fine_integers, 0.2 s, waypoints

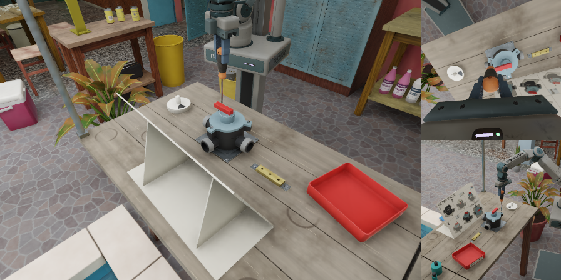R 562 220 278, 0 0 -100, 46 89 0, 30. Camera 1201 613 581, -63 -44 -65, -55 83 -3
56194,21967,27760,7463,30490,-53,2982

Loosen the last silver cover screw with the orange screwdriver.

56156,21822,28747,21014,23347,-35,2022
